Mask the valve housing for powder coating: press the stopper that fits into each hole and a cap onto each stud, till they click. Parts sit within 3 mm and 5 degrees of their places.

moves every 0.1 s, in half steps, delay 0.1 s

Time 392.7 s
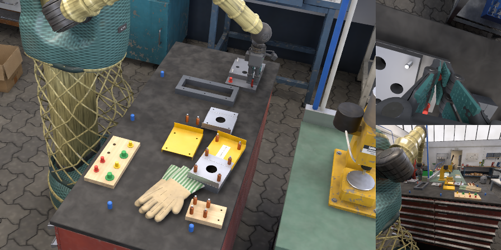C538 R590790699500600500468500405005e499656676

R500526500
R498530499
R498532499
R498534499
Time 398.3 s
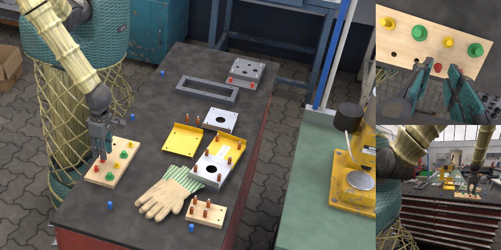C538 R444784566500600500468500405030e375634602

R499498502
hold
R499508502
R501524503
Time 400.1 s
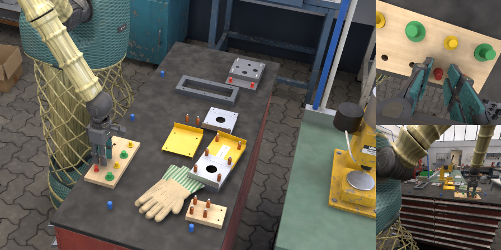C538 R444792566500600500468500405030e380637599

hold
hold
hold
hold
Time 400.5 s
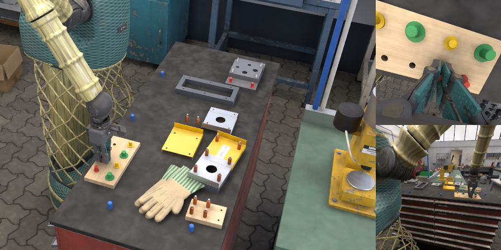C538 R444792566500600500468500405005e380637599

R499494502
R499468502e477488513
R502440505e466476525
R514420521e471462537
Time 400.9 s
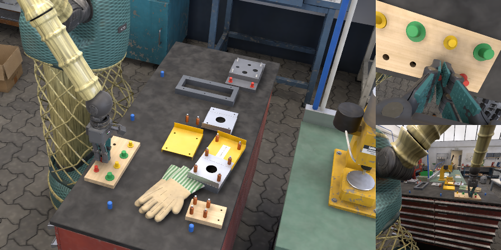C538 R444787566501600500468500405005e376634602

R529414540e485456546
R547430561e511456544
R559454577e533462536
R564478584e552468530
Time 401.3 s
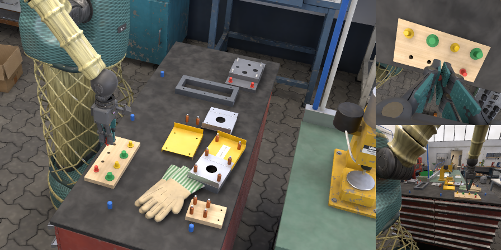C538 R451772576500600500468500405005e378624611

R565490587e561474526
R567496588e566478524
R568498589e570480526
R568502590e572484527
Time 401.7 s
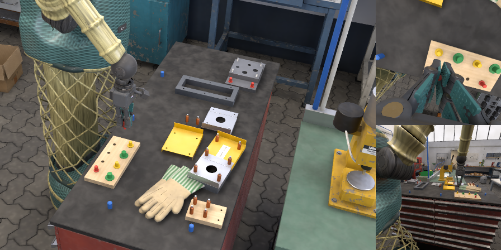C538 R463769592500600500468499405005e389619616

R568500589e573484530
R568500589e573486532
R568500590e573488534
R568500590e571490538
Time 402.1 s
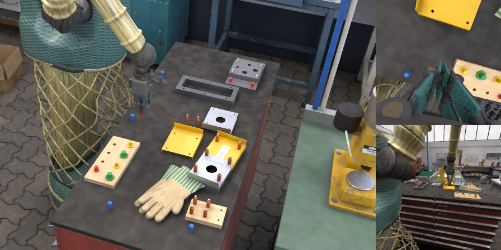C538 R479770614499600500468499405005e410614626

R567500588e570492539
R568500589e570496539
R568500589e569496541
R568500589501500498500e567498545
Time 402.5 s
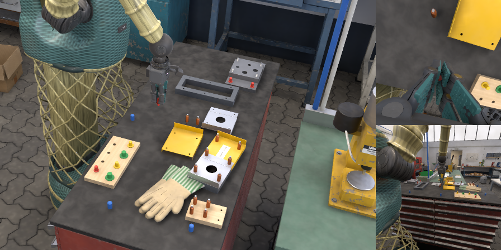C538 R493769633499600500468500405005e426613636

R568500589e564502545
R568500590e564504545
R568500590e561506546
R568500589e561508548
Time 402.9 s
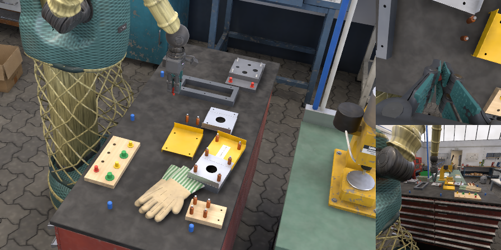C538 R505769650499600499468499405005e437612645

R568500589e559510547
R570500589e556510548
R568500589e555514550
R568500589e552514551
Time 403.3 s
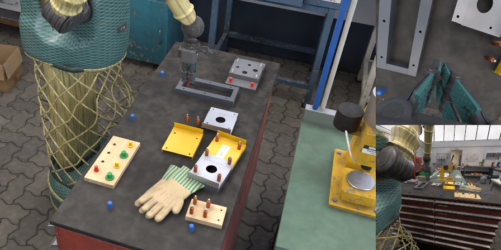C538 R520769669499600500468499405005e450614657

R568500589e552516551
R567500588e550518551
R568500589e547520552
R568500589e547522552
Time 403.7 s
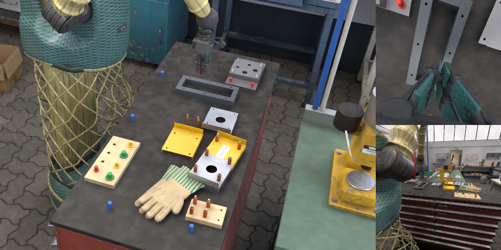C538 R536769690499600500468500405005e464618672

R566500589e545524551
R566500589e545524551
R567500588e543526552
R567500588e543530548
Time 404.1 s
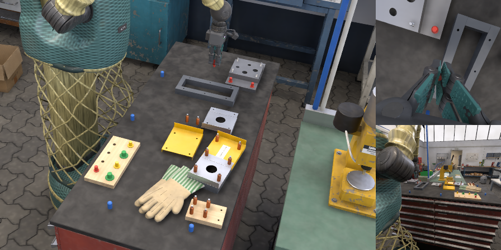C538 R548769707499600500468500405005e472622681

R565500587e545538526
R565500587e548546507
R565502587e550554504
R565506587e555562500
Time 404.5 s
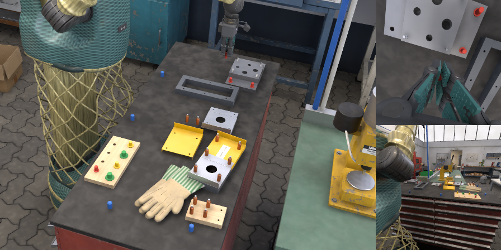C538 R563769727499600500468500405005e482631688

R565510587499500497500e561574492
R562526583e565588489
R557544576e566602490
R543558555e559600486
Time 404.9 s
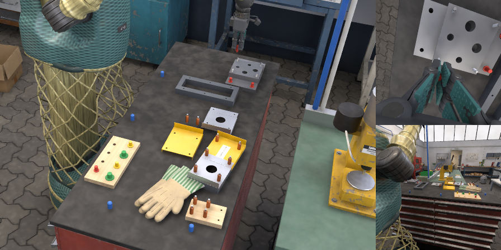C538 R576772745499600500468499405005e495647687

R527564535e549590481
R511556517e533568477
R502540505e518540487
R500518500e507516495
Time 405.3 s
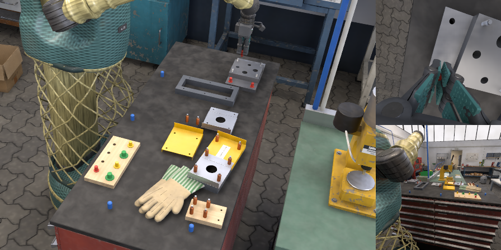C538 R583784754500600500468500405005e506666684

hold
hold
hold
hold
hold
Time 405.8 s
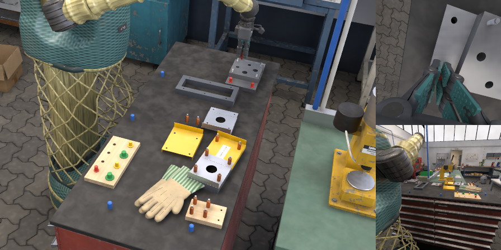C538 R583787754500600500468500405005e506668683

R498500499
hold
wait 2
R497506501
R495512502
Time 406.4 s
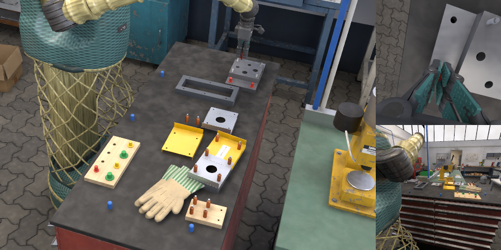C538 R583787754500600500468500405005e506668683

R496518500
R498520499
R500524500e508522493
R500528500e511530488
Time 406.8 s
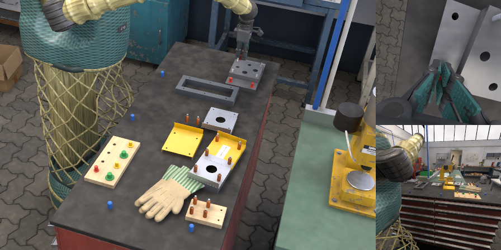C538 R582790754500600500468500405005e507669683

R501530498e511532488
R501536498e510532490
R501538498e509526496
R501534498
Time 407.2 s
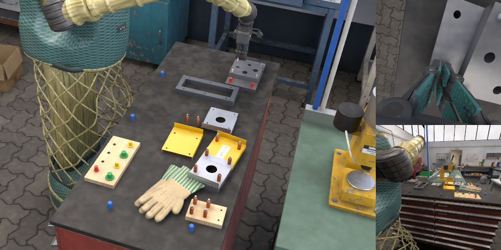C538 R582792754501600500468501405004e509674680

R501518498
R501502498
R501498498
R501496498
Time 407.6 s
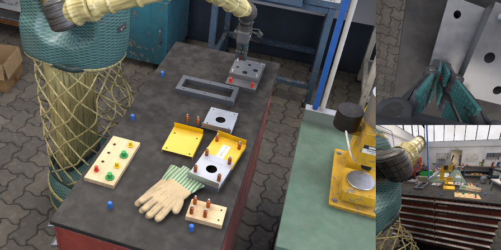C538 R582792754500600500468500405004e508674680

hold
hold
R501496498500500500524
hold
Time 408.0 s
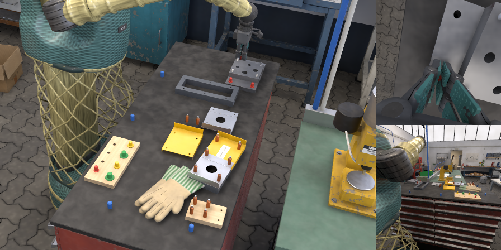C538 R582792754500600501468501405006e508674680

hold
R499500502498500499500
R499486502
R499456502e490480493
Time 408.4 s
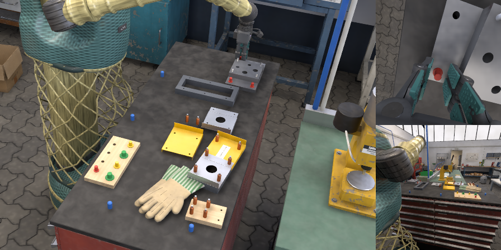C538 R582791754500600500468500405030e508673680

R495426493e481464481
R485410481e470446471
R469420461e464442456
R453446434e456444434
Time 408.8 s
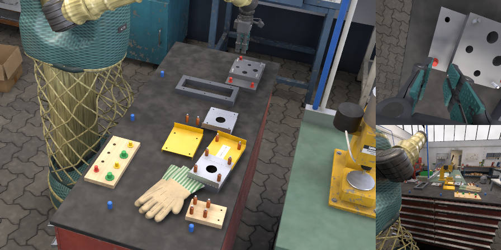C538 R580775751501600500468500405030e504665677

R440474416e453454423
R437492410e452462420
R435500409e454470421
R434500411e450470424
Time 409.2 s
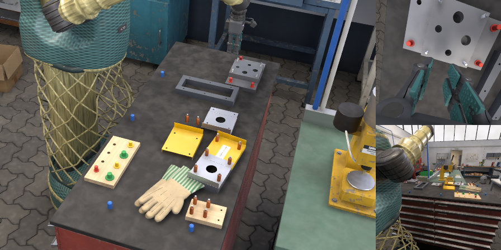C538 R568770734501600500468500405030e494655661

R436500412e446472426
R434502411e445478428
R434500411e444480427
R434502411e441482428
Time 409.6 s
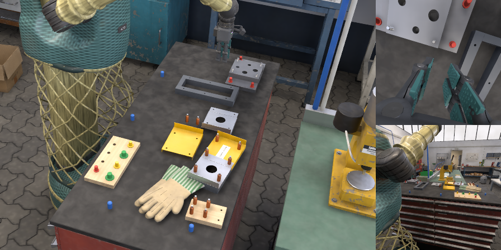C538 R552770712501600500468500405030e479647641

R436500412e437484430
R436500412e434486433
R436500412501500503500e431488434
R436500412e428492435
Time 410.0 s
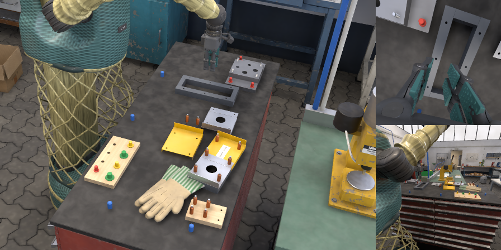C538 R538770692501600501468501405030e464644626

R436500412e426494435
R436502412e422496438
R436500412e418500441
R436500412e416504441
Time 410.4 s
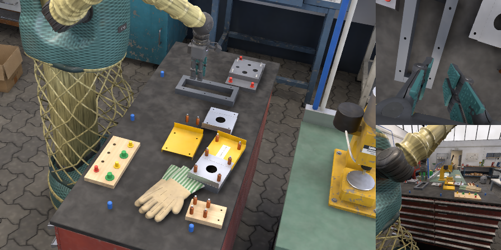C538 R526770676501600501469501405030e451643615

R436500412e412506444
R436500412e410508448
R436500412e407512448
R436500412e404516451
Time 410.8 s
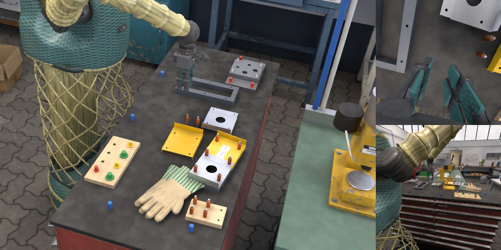C538 R511770654501600501468501405030e426645599

R436500412e401520456
R438500413e399524460
R437498410e397526463
R437500410e395530467
